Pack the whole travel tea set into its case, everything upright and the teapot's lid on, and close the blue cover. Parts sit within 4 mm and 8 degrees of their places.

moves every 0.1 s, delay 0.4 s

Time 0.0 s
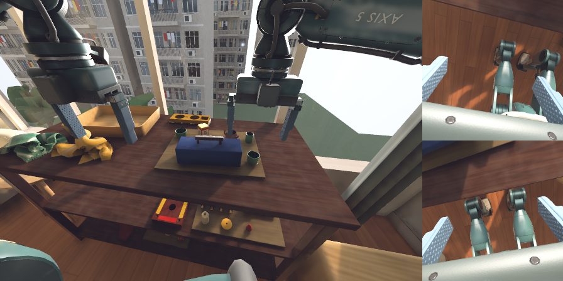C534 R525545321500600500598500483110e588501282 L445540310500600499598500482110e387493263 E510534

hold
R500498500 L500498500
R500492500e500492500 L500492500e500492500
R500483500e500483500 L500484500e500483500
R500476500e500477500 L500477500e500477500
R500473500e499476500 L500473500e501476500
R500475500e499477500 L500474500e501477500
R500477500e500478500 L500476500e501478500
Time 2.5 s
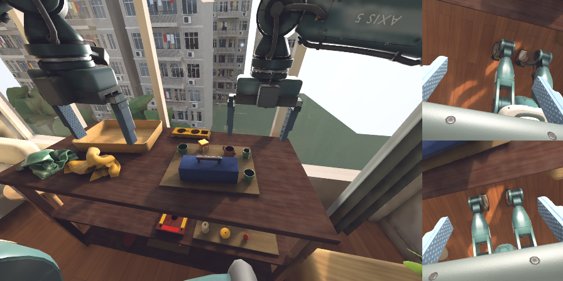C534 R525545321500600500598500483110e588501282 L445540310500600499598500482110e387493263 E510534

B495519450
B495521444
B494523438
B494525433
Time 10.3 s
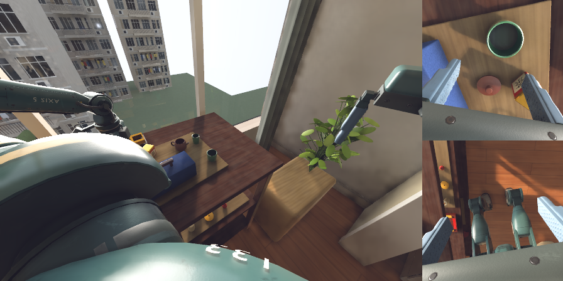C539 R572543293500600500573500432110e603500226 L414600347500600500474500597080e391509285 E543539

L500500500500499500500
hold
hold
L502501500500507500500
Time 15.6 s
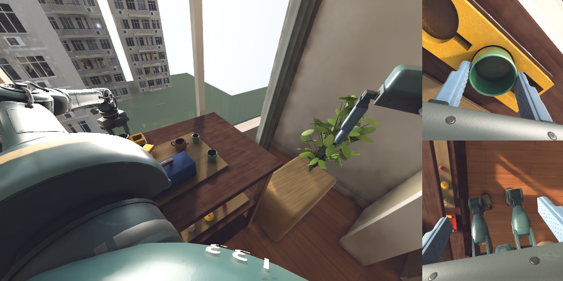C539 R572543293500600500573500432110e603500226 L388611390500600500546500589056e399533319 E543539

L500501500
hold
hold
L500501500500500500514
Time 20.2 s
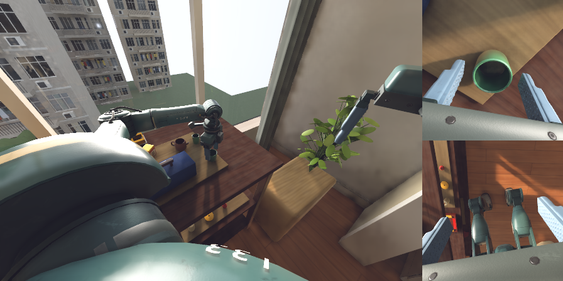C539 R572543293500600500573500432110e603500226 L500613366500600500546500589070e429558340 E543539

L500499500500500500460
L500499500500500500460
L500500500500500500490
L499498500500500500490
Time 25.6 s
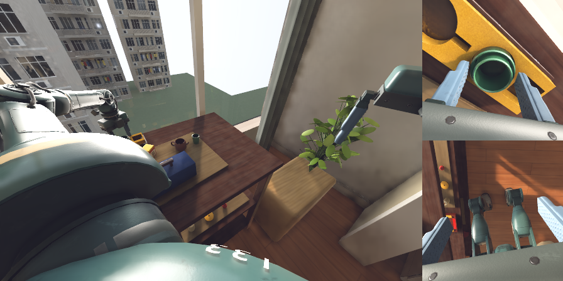C539 R572543293500600500573500432110e603500226 L388609390500600500546500589060e399532318 E543539

L555495504
L555496504
L555497504
L554498504
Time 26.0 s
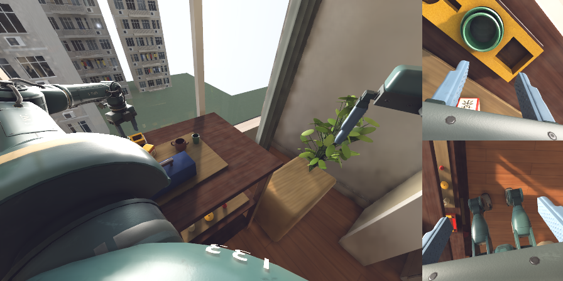C539 R572543293500600500573500432110e603500226 L405602391500600500546500589060e399532318 E543539

L554499504
L555499504
L554500504
L554501504
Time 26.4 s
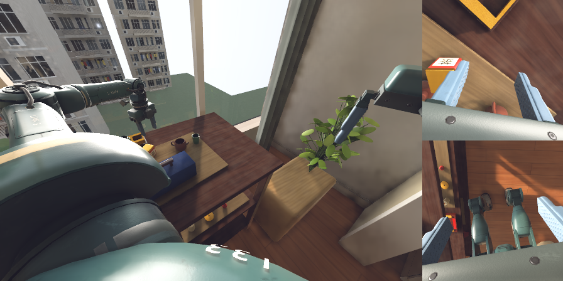C539 R572543293500600500573500432110e603500226 L426600392499600500546500589060e402535322 E543539

L554503503
L554504503
L549506503
L540509503e527510514
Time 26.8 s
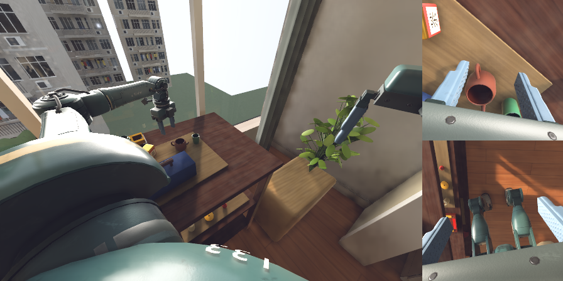C539 R572543293500600500573500432110e603499226 L449600394500600500546500589060e410542330 E543539

L526509502
L512505501
hold
hold
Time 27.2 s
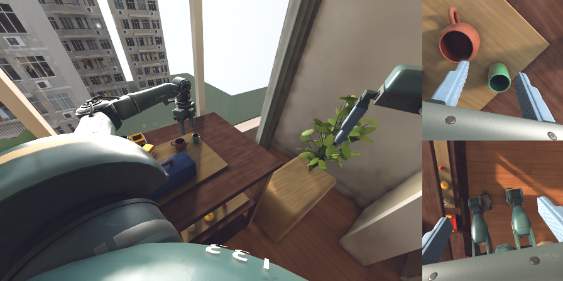C539 R572543293500600500573500432110e603499226 L473602396500600500546500589060e425551340 E543539

hold
L501509500
L501518499
L501519499
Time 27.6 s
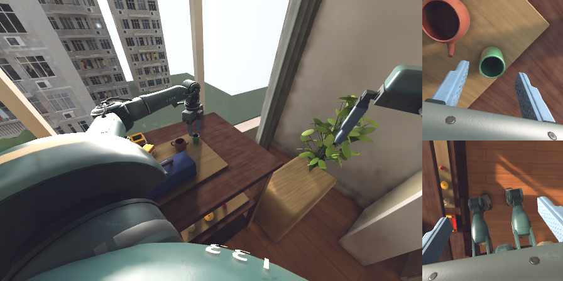C539 R572543293500600500573500432110e603500226 L478604396500600500546500589060e427552341 E543539

L500514500
L500507500
hold
L500500500
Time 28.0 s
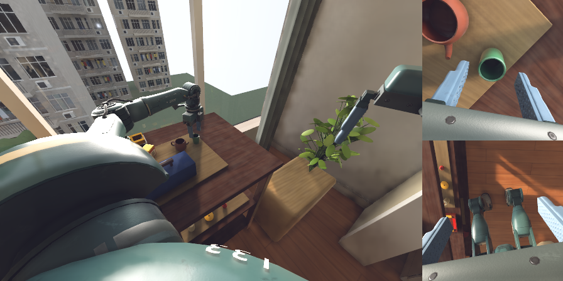C539 R572543293500600500573500432110e603500226 L478609396500600500546500589060e427553341 E543539

hold
L500500500500500500460
L500500500500500500460
L500500500500500500460
L500500500500500500460
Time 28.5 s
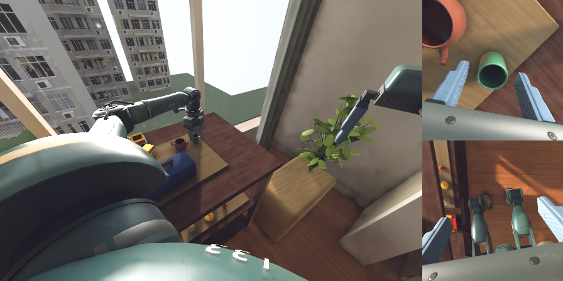C539 R572543293500600500573500432110e603500226 L478612396500600500546500589060e428554341 E543539

L500500500500500500462
hold
L500498500
L499487500
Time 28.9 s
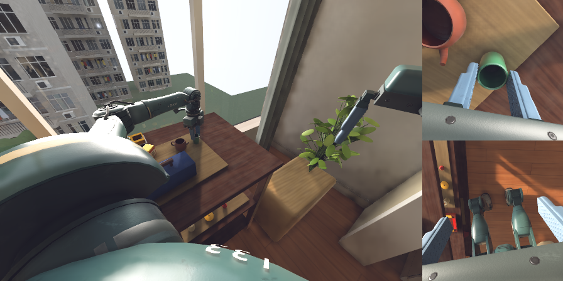C539 R572543293500600500573500432110e603500226 L478612396500600500546500589037e428554341 E543539

L495475500
L484466499
L472464498
L460470497
L453477497
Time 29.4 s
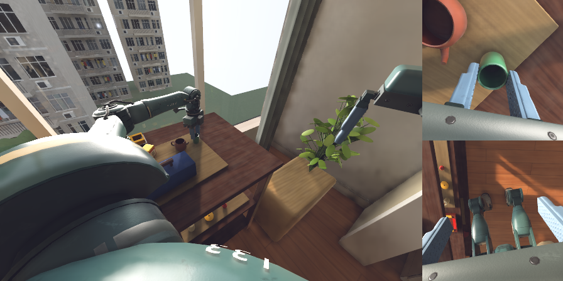C539 R572543293500600500573500432110e603500226 L478608396500600500546500589036e427552340 E543539

L449484496
L448488496
L448492497
L447494497
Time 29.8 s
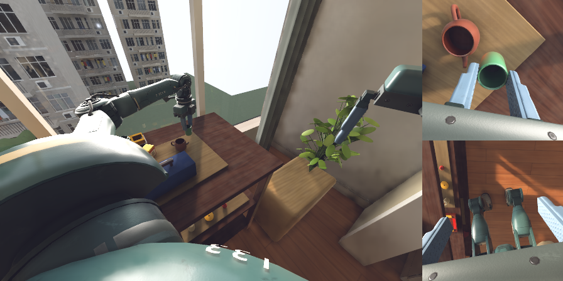C539 R572543293500600500573500432110e603500226 L467596395500600501546500589036e420547337 E543539

L447497497
L447498496
L447500496
L447501497
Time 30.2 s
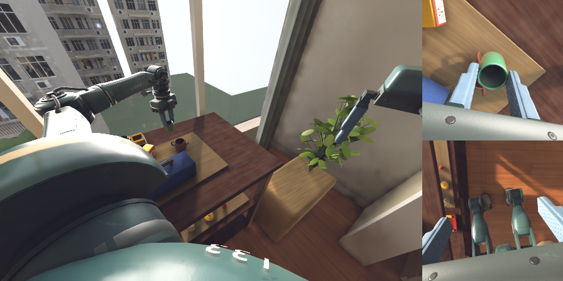C539 R572543293500600500573500432110e603500226 L443590393500600500546500589036e406538326 E543539

L448503497e491493487
L448504496e492497488
L449506497
L452508497
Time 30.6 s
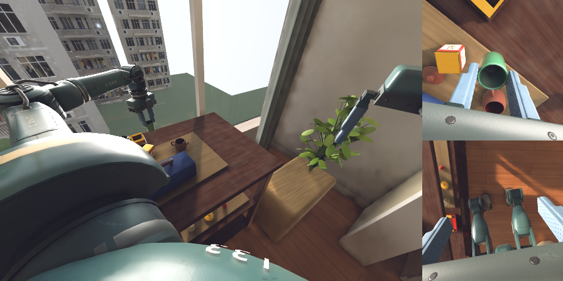C539 R572543293500600500573500432110e603500226 L423589392500600500546500589036e400533320 E543539

L460511497
L470511498
L484507499
hold
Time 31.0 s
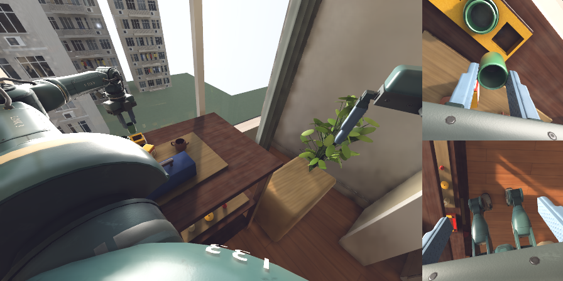C539 R572543293500600500573500432110e603500226 L398592390500600500546500589036e397531315 E543539

hold
hold
hold
L501506500
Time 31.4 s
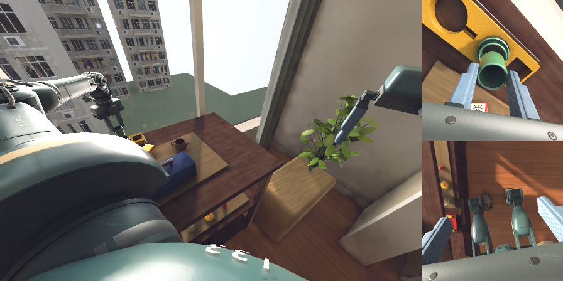C539 R572543293500600500573500432110e603500226 L387595390500600500546500589036e397532316 E543539

L501511500
L501513500
L501511500
L501512500
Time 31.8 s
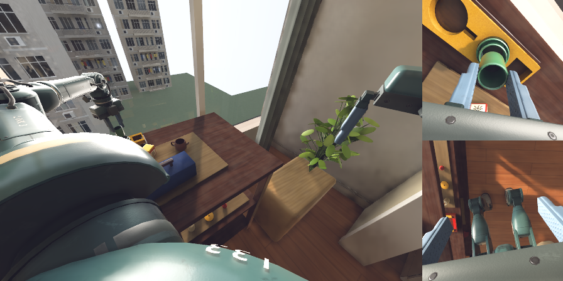C539 R572543293500600500573500432110e603500226 L387595390500600500546500589036e397532316 E543539

L500513500
L500514501
L500514501
L500512500
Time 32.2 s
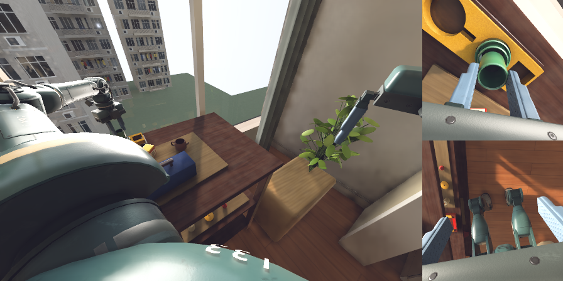C539 R572543293500600500573500432110e603500226 L388601390500600500546500589036e398533316 E543539

L500509499
L500505500
hold
hold
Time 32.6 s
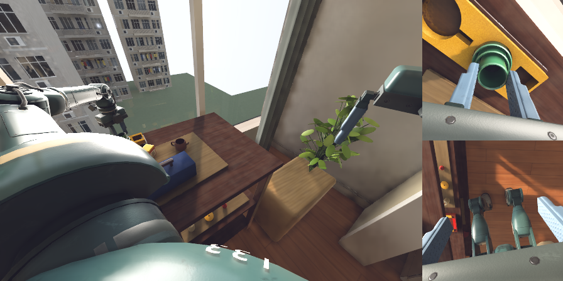C539 R572543293500600500573500432110e603500226 L388606390500600500546500589036e398534318 E543539

hold
L500499500500500500530
hold
hold
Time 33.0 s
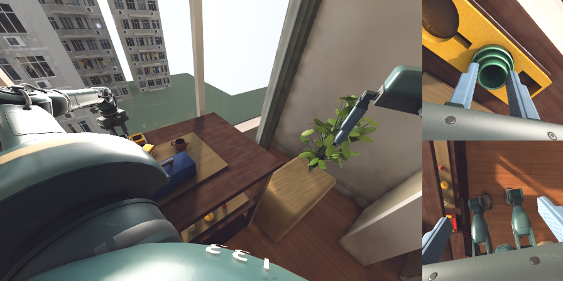C539 R572543293500600500573500432110e603500226 L388608390500600500546500589036e399534318 E543539

hold
hold
hold
hold
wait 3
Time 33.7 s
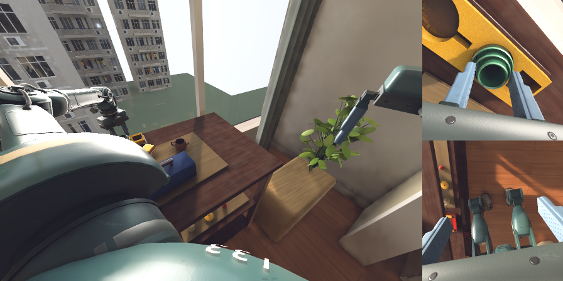C539 R572543293500600500573500432110e603500226 L388608390500600500546500589052e399534318 E543539

L502494499
L506482497500499500500
L516476491500496500500
L531479483500494499500
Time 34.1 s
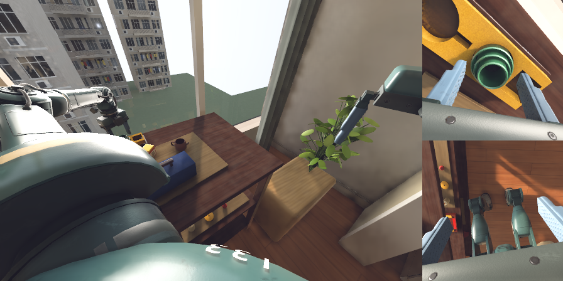C539 R572543293500600500573500432110e603500226 L388608390500600500546500589066e399534318 E543539

L542486478500493499500
L546493476500493500500e491490481
L547498475500493500500
L548502476500493499500
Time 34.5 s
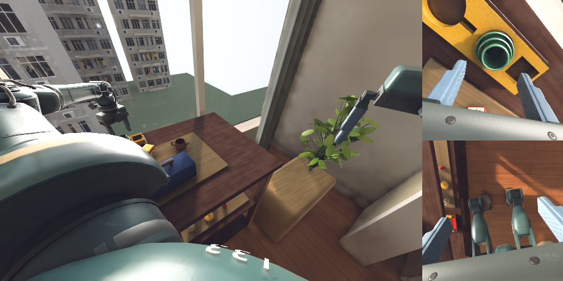C539 R572543293500600500573500432110e603500226 L395600386500600500542500591066e395529312 E543539

L542507478499493499500
L534512483499494500500
L521511489500496500500
L510506495
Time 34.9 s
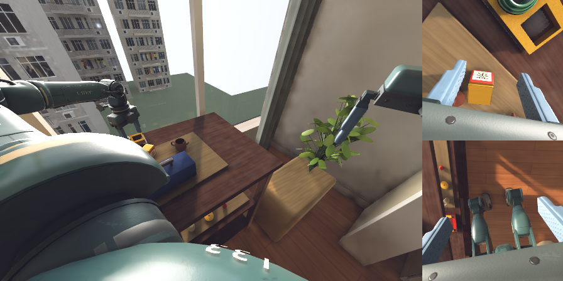C539 R572543293500600500573500432110e603500226 L412598377500600501533499594066e393526307 E543539

hold
hold
L501511501
L502520501499501500500
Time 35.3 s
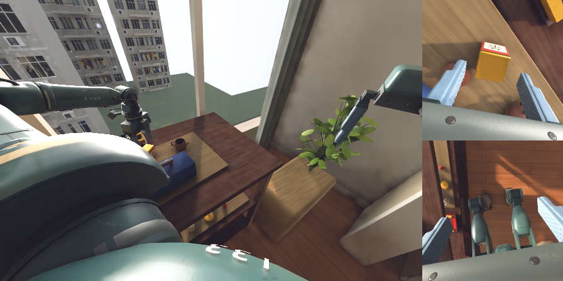C539 R572543293500600500573500432110e603500226 L425602370500600501526500596066e393524306 E543539

L501522501
L500519501500501500500
L500515500
L500511500
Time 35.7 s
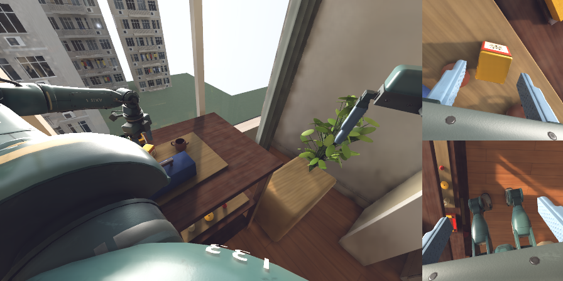C539 R572543293500600500573500432110e603500226 L425605370500600500526500596066e393524307 E543539

L500506500
L500502500
hold
hold
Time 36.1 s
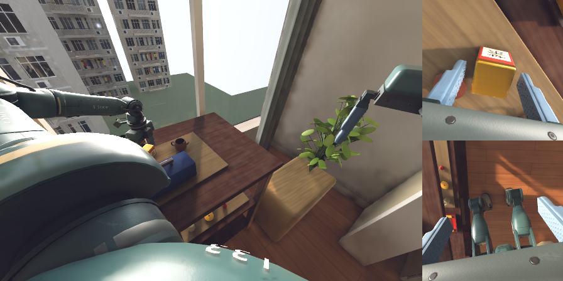C539 R572543293500600500573500432110e603500226 L425613371500600500528500596066e394526310 E543539

L500500500500500500460
L500500500500500500460
L500500500500500500460
L500500500500500500460
L500500500500500500460
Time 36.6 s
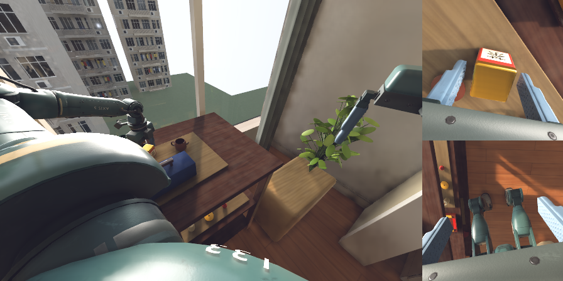C539 R572543293500600500573500432110e603500226 L425614371500600500528500596066e395526310 E543539

L500500500500500500490
L500493500500498500490
L500481500500495500490
L496467504500489500500e495497490
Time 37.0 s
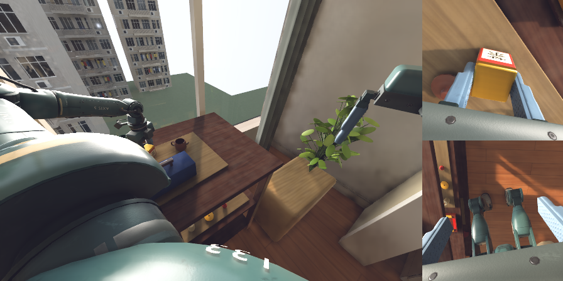C539 R572543293500600500573500432110e603500226 L425614371500600500528500596043e395526310 E543539

L491458510500483499500
L484458518500478499500
L476466526500476500500
L470478533499476500500
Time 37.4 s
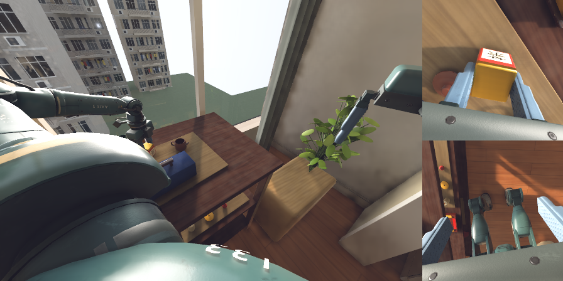C539 R572543293500600500573500432110e603499226 L425608371500600500522500597043e394525308 E543539

L467490537500476500500
L467504537500477501500
L468516535500477501500
L475524528500479501500
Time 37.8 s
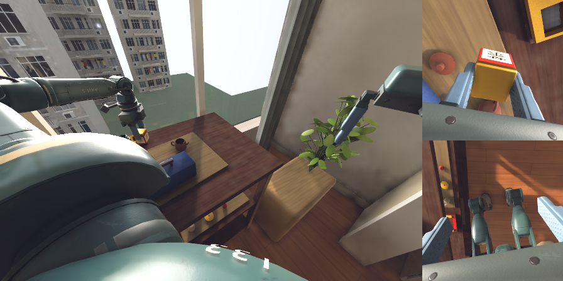C539 R572543293500600500573500432110e603500226 L419593378501600500494500600043e394525308 E543539

L485527517501483501500
L493522509501489501500
L497511503
L499503501500499500500
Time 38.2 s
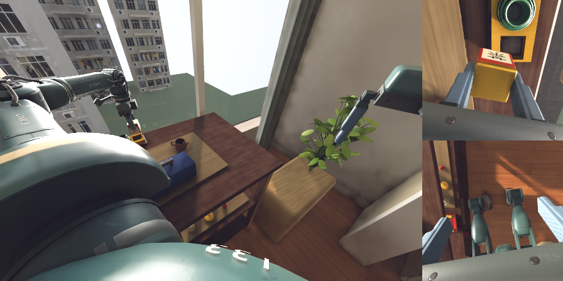C539 R572543293500600500573500432110e603500226 L403595395501600499457501590043e402534322 E543539

hold
hold
hold
L501505500
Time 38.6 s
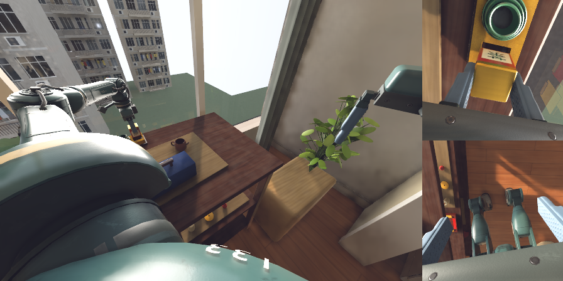C539 R572543293500600500573500432110e603500226 L401602398500600500445500583043e403537324 E543539

L501511501
L501513501
L500512500
L500512500
L500512500
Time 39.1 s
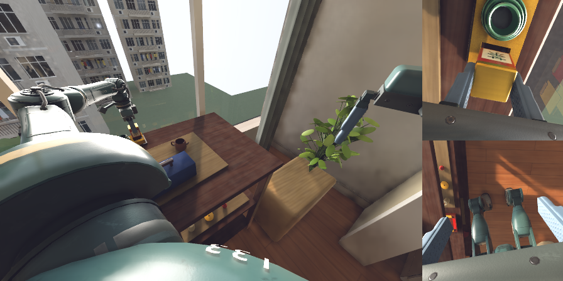C539 R572543293500600500573500432110e603500226 L401604398500600500445500583043e404537325 E543539

L501511500
L501508500
L501504501
hold
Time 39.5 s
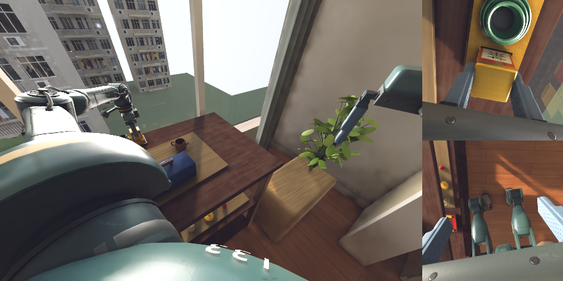C539 R572543293500600500573500432110e603500226 L400609399500600500445500583043e405539326 E543539

hold
L500500500501500500500
hold
hold
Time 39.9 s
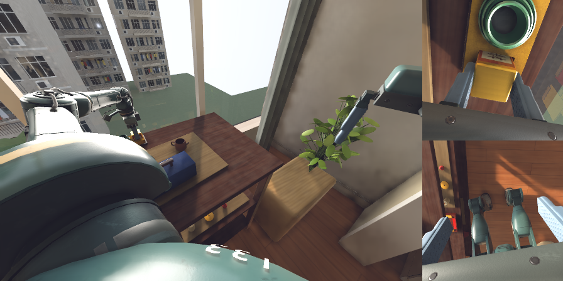C539 R572543293500600500573500432110e603500226 L401612398500600500445500583043e405539326 E543539

L500500500500500500537
hold
hold
L500500500
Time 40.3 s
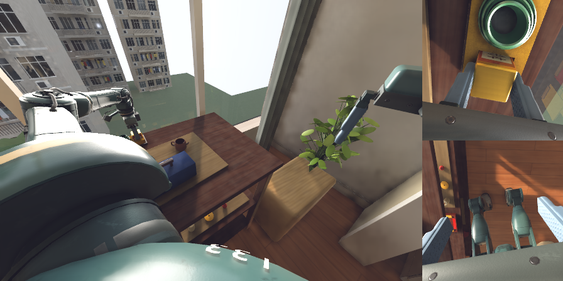C539 R572543293500600500573500432110e603500226 L401612398500600500445500583043e405539326 E543539

hold
hold
L500497500
L500485500500499500500
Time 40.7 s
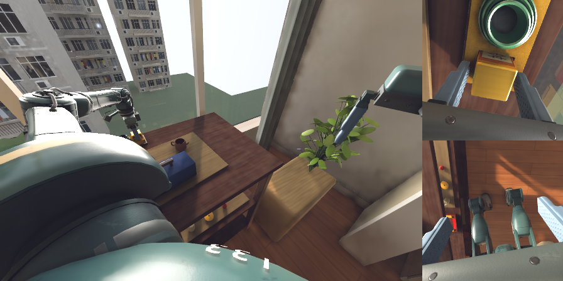C539 R572543293500600500573500432110e603500226 L401612398500600500445500583062e405539326 E543539

L502473499500496500500
L514472497500487500500
L526479494500476499500
L534487492499471499500
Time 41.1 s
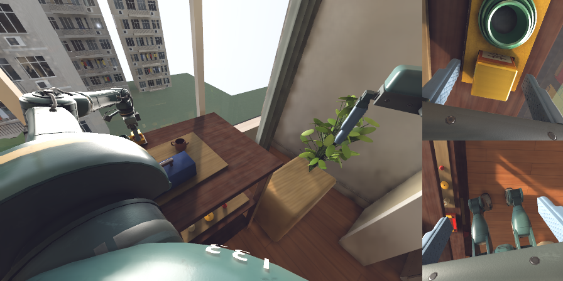C539 R572543293500600500573500432110e603500226 L401612398500600500445500583080e405539326 E543539

L536492491499470500500
L538496491499470500500
L538498491500469500500e498503498
L538499491500469500500
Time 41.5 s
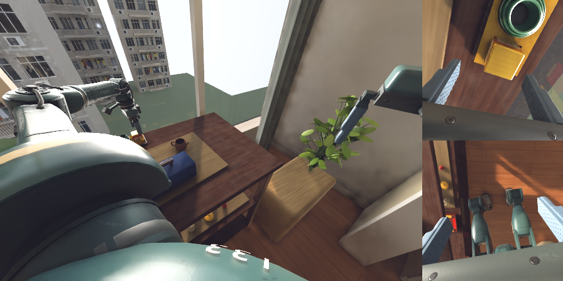C539 R572543293500600500573500432110e603500226 L406602397500600501430500571080e402535323 E543539

L539499492500470499500
L538501491499470499500
L538501491499469499500
L537502491500469500500
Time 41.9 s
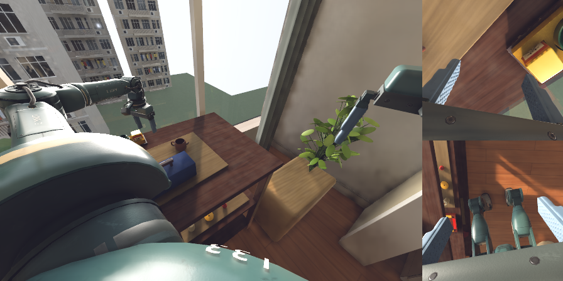C539 R572543293500600500573500432110e603500226 L424599393500600500404500529080e402535322 E543539

L538504491500470500500
L538505491500470500500
L536507492499471500500
L530509493499474499500
